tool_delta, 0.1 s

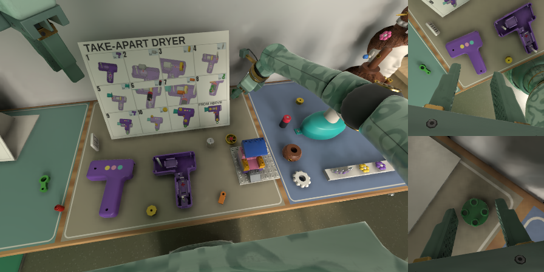R 133 523 548, -39 88 26, 55 0 83, 48. L -226 189 253, 0 100 0, 83 0 -55, 38. Base. Head -9 57. Camera 545, 0 84 54, 100 0 0

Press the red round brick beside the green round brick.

R499500500500500500500 L500500500 B500500500
